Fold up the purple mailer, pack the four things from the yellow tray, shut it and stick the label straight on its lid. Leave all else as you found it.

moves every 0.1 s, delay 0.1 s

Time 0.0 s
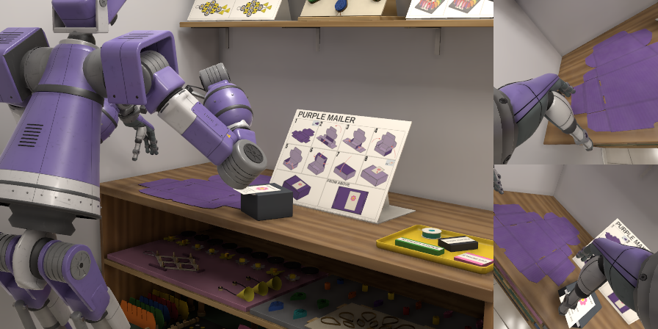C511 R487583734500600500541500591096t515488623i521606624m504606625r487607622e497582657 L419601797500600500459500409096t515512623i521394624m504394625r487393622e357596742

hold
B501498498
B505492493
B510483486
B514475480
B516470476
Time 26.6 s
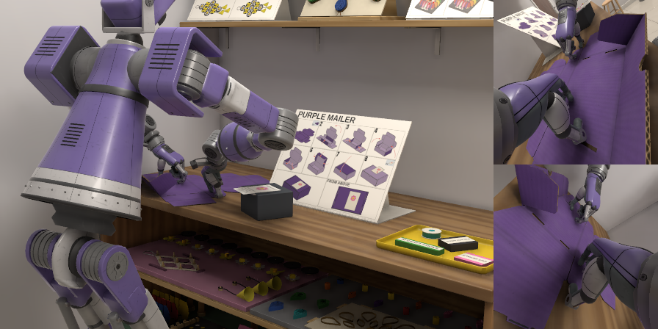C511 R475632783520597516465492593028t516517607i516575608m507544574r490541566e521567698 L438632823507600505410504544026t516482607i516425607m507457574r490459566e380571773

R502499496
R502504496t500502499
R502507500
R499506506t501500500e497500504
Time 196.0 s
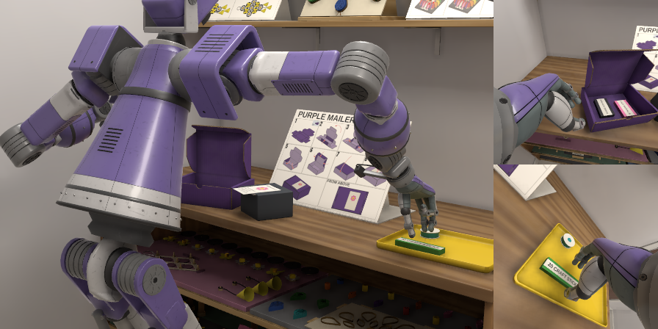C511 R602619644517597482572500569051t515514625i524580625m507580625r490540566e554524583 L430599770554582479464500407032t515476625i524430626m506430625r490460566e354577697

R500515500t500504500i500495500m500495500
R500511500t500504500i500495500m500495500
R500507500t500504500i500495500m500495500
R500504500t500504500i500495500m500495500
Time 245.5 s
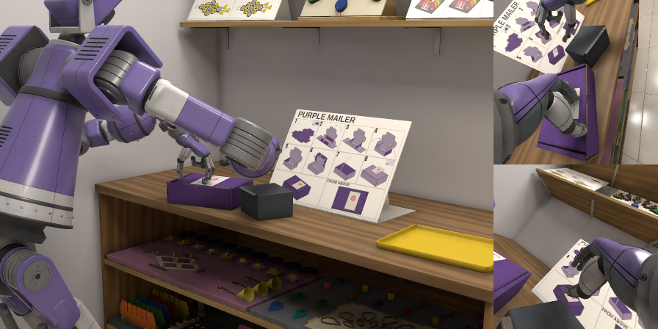C511 R517598744526567569524426563040t515519624i524574625m507574625r490540566e500564623 L460611755485599508401486494055t515488625i523419625m506418625r490460566e372580753

hold
hold
L498494501i501498500
L498482501
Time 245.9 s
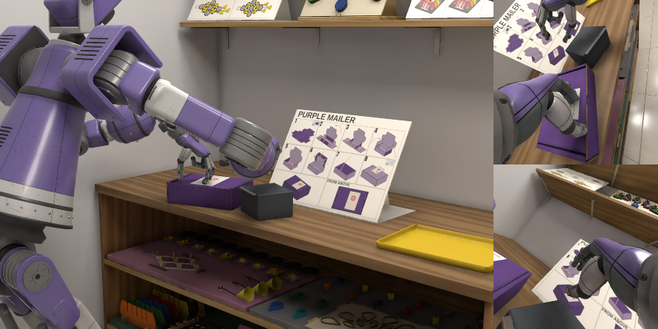C511 R517598744526567569524426563040t515519624i524574625m507574625r490540566e500564623 L460612755486599507401486494055t515488625i523419625m506418625r490460566e372581753

L495471504500500501500
L488469507
L476471517
L465478526
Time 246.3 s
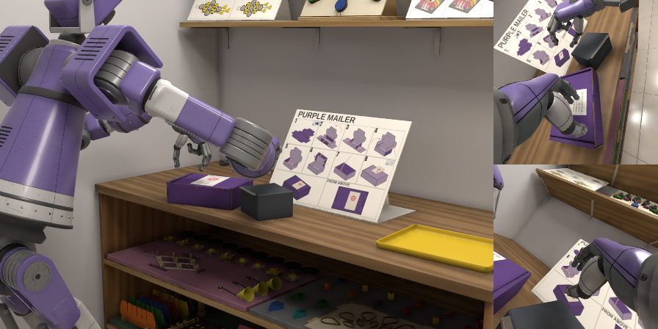C511 R517598744526567569524426563040t515519624i524574625m507574625r490540566e500564623 L456600757485599508401485494055t515488625i524418625m506418625r490460566e372577756

L458483532
L455486534
L457488532
L460489530
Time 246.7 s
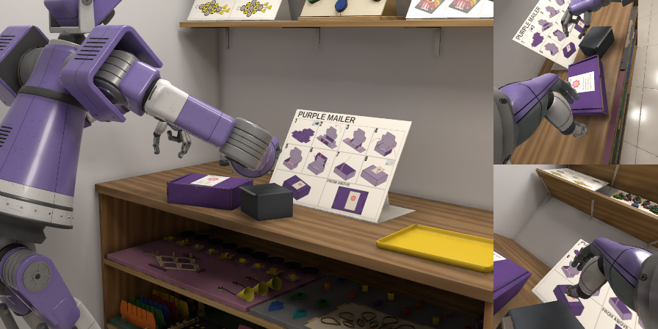C511 R517598744526567569524426563040t515519624i524574625m507574625r490540566e500564623 L439593770485599508401485494055t515488625i524418625m506418625r490460566e358572761

L470492523
L479494517
L490497509
L496499503
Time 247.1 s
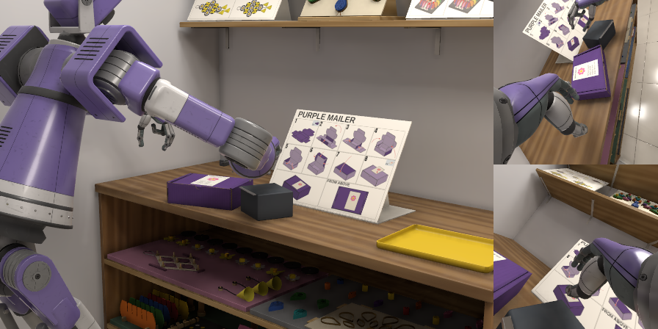C511 R517598744526567569524426563040t515519624i524574625m507574625r490540566e500564623 L428590779485599507401485494055t515488625i524418625m506418625r490460566e345568763

hold
hold
hold
hold
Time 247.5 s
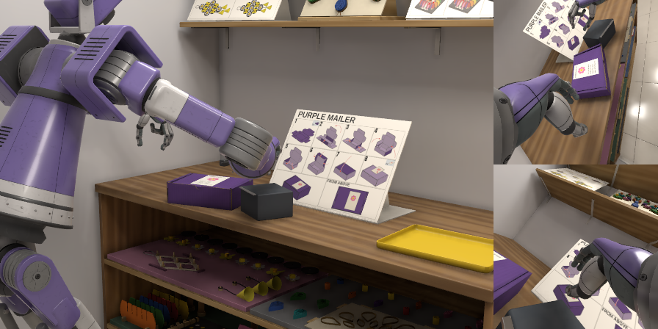C511 R517598744526567569524426563040t515519624i524574625m507574625r490540566e500564623 L427590779484599507401485494055t515488625i524418625m506418625r490460566e344567763

hold
hold
hold
hold
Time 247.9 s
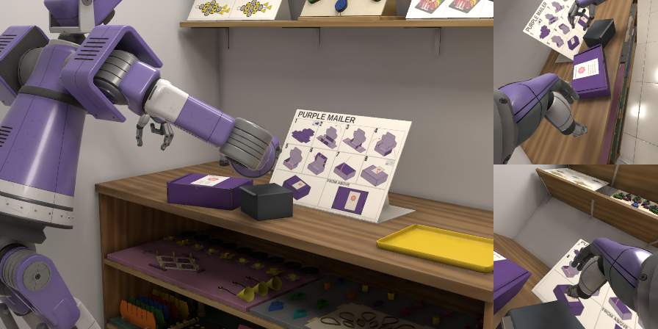C511 R517598744526567569524426563040t515519624i524574625m507574625r490540566e500564623 L427590779484598507401485494055t515488625i524418625m506418625r490460566e345567763

done
